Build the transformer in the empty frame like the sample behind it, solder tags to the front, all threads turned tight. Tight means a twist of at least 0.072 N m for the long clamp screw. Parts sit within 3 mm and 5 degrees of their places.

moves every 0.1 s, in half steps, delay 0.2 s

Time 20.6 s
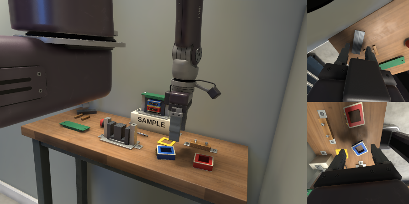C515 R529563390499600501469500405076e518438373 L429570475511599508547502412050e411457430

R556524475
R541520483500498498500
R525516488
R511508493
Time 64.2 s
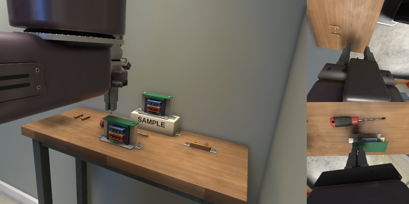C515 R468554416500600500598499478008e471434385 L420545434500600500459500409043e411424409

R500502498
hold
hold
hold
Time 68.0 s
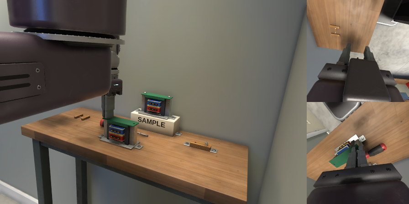C515 R467560416500600500451500587008e470439386 L420545434500600500459500409043e411424409

R500498498500618500500
R500498498500618500500
R502498498500618498500
R502498498500618498500
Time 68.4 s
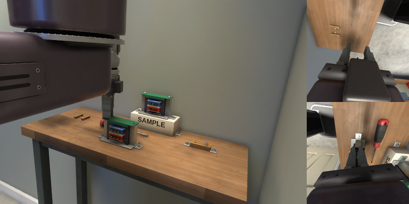C515 R467560416500600500536500593008e470439386 L420545434500600500459500409043e411424409

R502498498502612498500
R502498498502570500500
R500498498500524500500
R502498498500504500500
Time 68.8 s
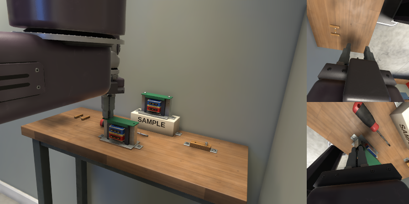C515 R467560416500600500593500537008e470439386 L419545434500600500459500409043e411424409

hold
hold
hold
hold
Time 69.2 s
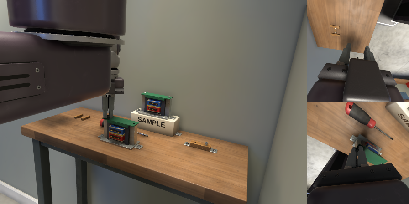C515 R467560416500600500595500533008e471439386 L419545434500600500459500409043e411424409

R502498498500496500510
R502498498500484500507
R500498498500446500500
R500498498500404500500
R500498498500384500500
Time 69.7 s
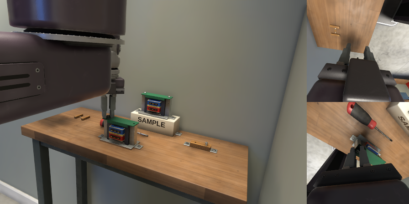C515 R467560416500600500587500549015e470439386 L420545434500600500459500409043e411424409

R500498498500382500500
R500498498500382502500
R500498496500380502500
R502498496500380500500e501498508 Le500500498
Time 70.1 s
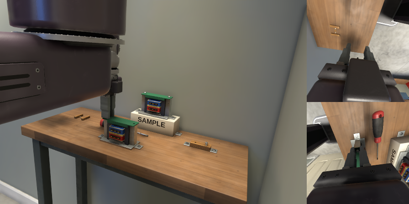C515 R467560416500600500519500598015e470439386 L420545434500600500459500409043e411424409

R502500498500382500500
R500500498500382500500
R500498498500382500500
R500496498500380500500
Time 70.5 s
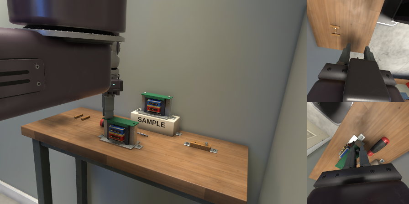C515 R467560416500600500436500577015e470439387 L420545434500600500459500409043e410424409

R500498496498380502500
R502500496498382500500
R502498498500382500500
R500498498500382500500
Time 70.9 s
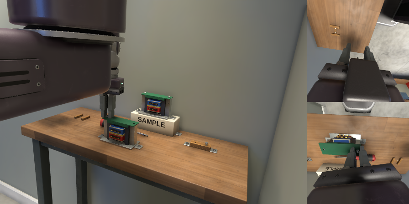C515 R467560416500600500400500498015e470439387 L420545434500600500459500409043e410424409

R500498498500382500500
R500498498500380500500
R500498498500380502500
R502498498500382500500
